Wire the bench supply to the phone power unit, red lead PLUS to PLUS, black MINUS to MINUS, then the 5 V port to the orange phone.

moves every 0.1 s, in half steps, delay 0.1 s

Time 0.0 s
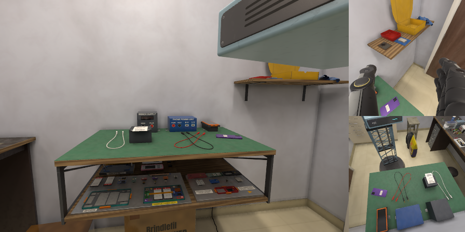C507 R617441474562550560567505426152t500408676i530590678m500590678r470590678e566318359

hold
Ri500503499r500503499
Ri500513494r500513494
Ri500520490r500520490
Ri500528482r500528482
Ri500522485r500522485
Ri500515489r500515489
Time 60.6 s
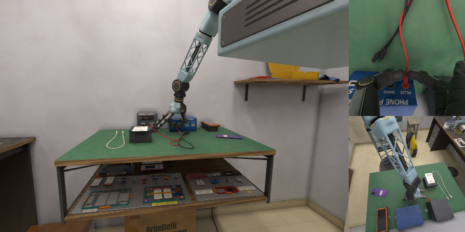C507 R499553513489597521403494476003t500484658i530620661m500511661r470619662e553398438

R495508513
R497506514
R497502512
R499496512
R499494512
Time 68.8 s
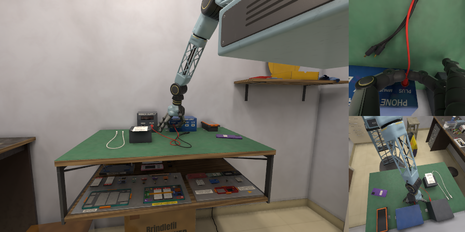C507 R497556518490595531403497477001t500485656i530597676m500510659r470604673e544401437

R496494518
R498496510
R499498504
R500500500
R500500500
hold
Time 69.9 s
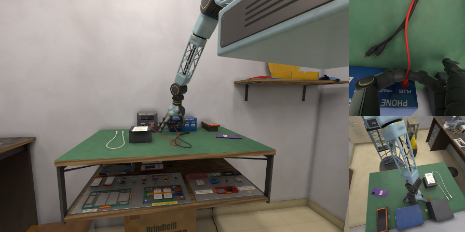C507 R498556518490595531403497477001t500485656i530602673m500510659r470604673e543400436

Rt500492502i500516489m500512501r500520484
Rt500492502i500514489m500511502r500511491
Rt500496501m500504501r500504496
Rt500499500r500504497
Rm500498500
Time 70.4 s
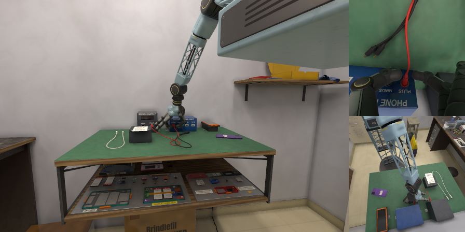C507 R497556518490595531403497477022t500476658i530624658m500522660r470622659e543400436

Rr500502498
R500494498
R501484494
R503472488
R504464480500500502500
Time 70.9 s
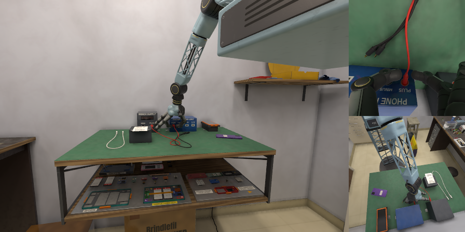C507 R498554517490595531403497477020t500477658i530625657m500520660r470625657e543397436

R508458471500498502500
R512458453502496502500
R516464434501494504500
R520474416501492504500
R527488410499490504500
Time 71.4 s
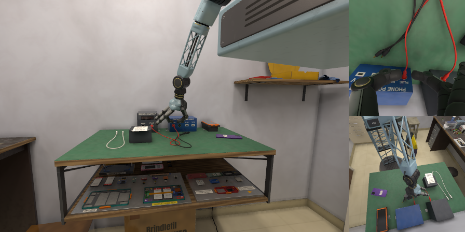C507 R500545508487594531403495474020t500477658i530625657m500520660r470625657e544385431

R528504406500488502500
R530516408498488500500
R528524408498488500500
R529526410500488500500
R530528408500488500500
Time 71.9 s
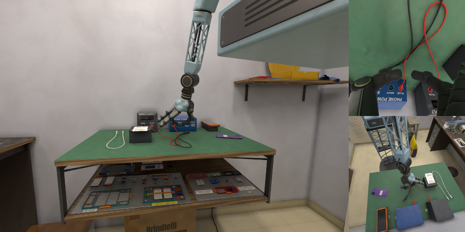C507 R508547482481594530407493464020t500477658i530625657m500520660r470625657e535374421

R526526416498488498500
R522522435498492498500
R515514456500494500500
R508508473
R505504485
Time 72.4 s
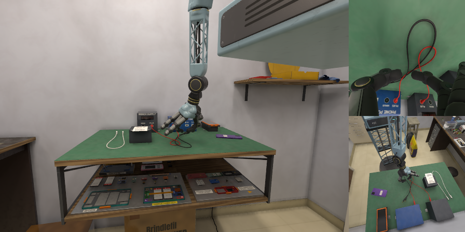C507 R513552464479594528410493456020t500477658i530625657m500520660r470625657e526375417

R501502494
hold
hold
R494510511498498498500
R485520521497496497500
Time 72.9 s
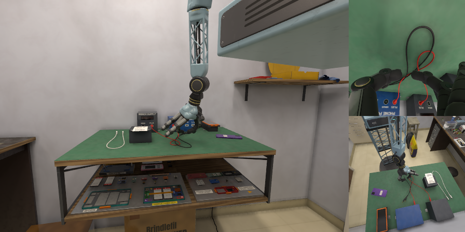C507 R513553463479594528411493456020t500477658i530625657m500520660r470625657e525376417

R479534530496496499500
R477540532496496499500
R482540525496496499500
R489534514
R497524505500498500500
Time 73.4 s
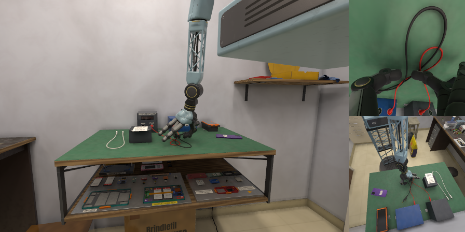C507 R508562470480595524412493453020t500477658i530625657m500520660r470625657e529383423

R500516500
R500508500
R500506500
hold
Rt500500501
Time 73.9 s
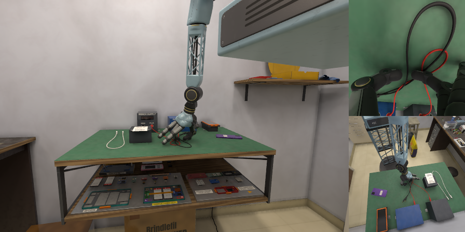C507 R508565470480595524412493452019t500478657i530625657m500520660r470625657e528387425

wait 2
Rt500502501m500496500
Rt500504501m500495500
Rm500495500
Rt500504501m500495500
Rt500503501m500495500
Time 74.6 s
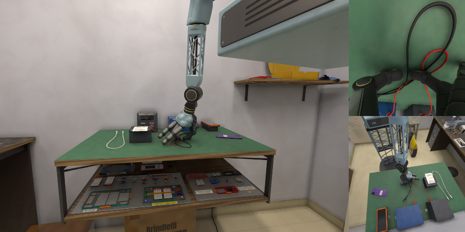C507 R508565470480595524412494452011t500481657i530625657m500516660r470625657e528387425

Rt500503501m500495500
Rt500503501m500495500
Rt500503501m500495500
Rt500504501m500495500
Rm500495500
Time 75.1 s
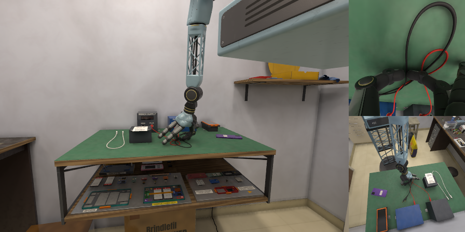C507 R508565470480595524412494452001t500484658i530625657m500509660r470625657e528387425

Rt500504500m500495499
Rt500504500m500496499
Rt500502500m500498499
Rt500501499i500499501m500496497r500499501
Rt500503498i500495504m500492496r500494505
R498500498t500505497i500493506m500490494r500493506
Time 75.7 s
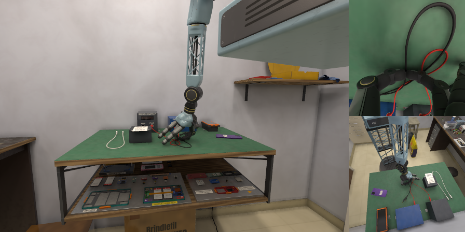C507 R508565470480595524412493452000t500486658i530625657m500507661r470625657e528387425

R499492496i500493506r500493506
R502484490i500492506r500492506
R504476480500502500500t500503498i500492506m500493496r500492506
R509476467500504502500t500502499i500492506m500495497r500492506
R514484454500506502500i500493505r500493505
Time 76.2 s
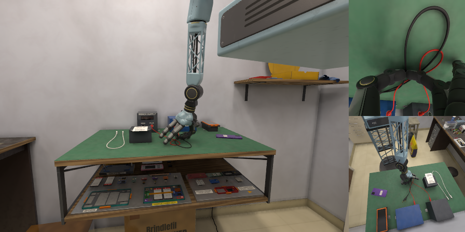C507 R509562468480595524412493453000t500486658i530614666m500506661r470614666e527384423

R520492445500506502500i500497502r500497502
R522496437500508502500t500503499i500500499r500501499
R522498433500508502500i500501499r500502499
R524500434502508502500i500499500r500500499
R530500437502506502500i500496502m500494496
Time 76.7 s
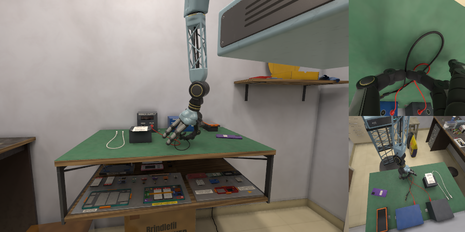C507 R513559454479594525409491459000t500486658i530609669m500506661r470610669e520380416

R535500440m500495497r500501499
R543500444r500497502
R550500449500500502500i500500501r500497502
R553502454502498502500i500501500r500497502
R555504461502496500500i500501499
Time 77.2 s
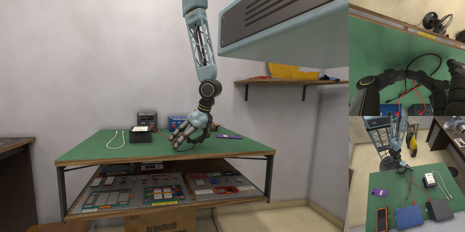C507 R524559437478594527409489461000t500486658i530606671m500506661r470607670e514381413

R555508471502494500500
R553510481500494500500
R548512488r500500499
R536508495500498500500i500501500
R521506496500498500500r500501499
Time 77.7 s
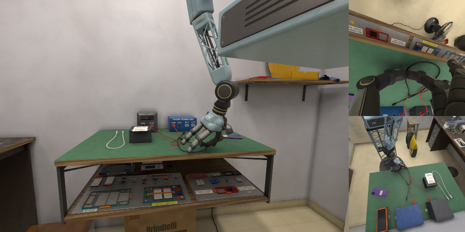C507 R537561431476593527410489457000t500486658i530607670m500506661r470606670e518387419

R513504499
R508502500
hold
hold
hold
